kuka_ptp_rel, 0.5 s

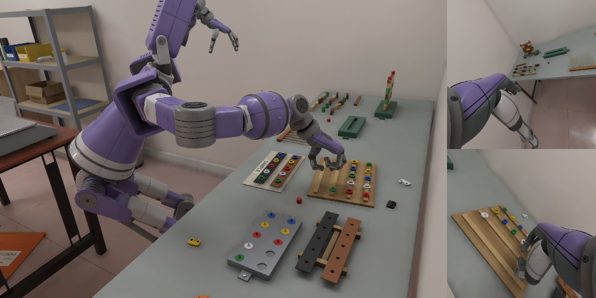R joints 142 72 -110 102 64 -61 51, 580 -390 52, -2 -5 -100, 97 -25 -1, 5, tips 17 32 106, 18 62 108, 6 43 74, -10 40 66. L joints 52 100 31 118 103 -94 33, 391 349 310, 0 0 -100, -100 0 0, 96, tips 15 12 123, 21 -106 124, 4 -106 125, -13 -107 122. Torso joints 267. Camera 202 -1178 541, 9 90 -43, 99 -13 -6

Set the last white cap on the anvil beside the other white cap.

R: PTP_REL {A1 -2.33, A2 -17.14, A3 -0.16, A4 -12.25, A5 2.47, A6 1.85, A7 6.52}
R: GRIP(5.5)
L: PTP_REL {A1 -0.01, A2 0.28, A3 0.11, A4 -0.19, A5 0.22, A6 0.06, A7 -0.06}
SET_torso({t1 -1.4})
